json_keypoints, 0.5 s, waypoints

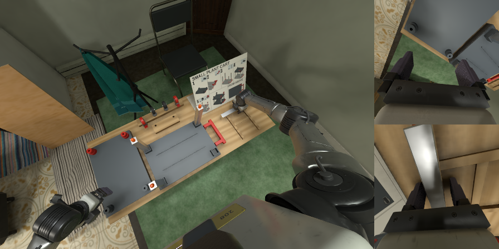R 432 -571 24, 0 -17 -99, -100 0 0, 55. L 287 340 265, 8 -2 -100, 47 -88 6, 94. Base. Head -29 69. Camera 209 -27 871, 32 -17 -93, -48 -88 0
{"right": {"points": [432.7, -551.0, 142.0, 469.5, -571.0, 23.6, 395.0, -571.0, 23.9]}, "left": {"points": [276.9, 342.4, 384.7, 313.2, 289.4, 268.5, 259.8, 389.9, 261.8]}, "base": [0.0, 0.0, 0.000], "head": [-0.498, 1.200]}

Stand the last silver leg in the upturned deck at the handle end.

{"right": {"points": [432.0, -552.1, 139.8, 442.3, -572.6, 21.6, 422.3, -572.6, 21.5]}, "left": {"points": [276.9, 342.4, 384.7, 313.3, 289.3, 268.5, 259.9, 389.8, 261.8]}, "base": [0.0, -0.1, 0.000]}
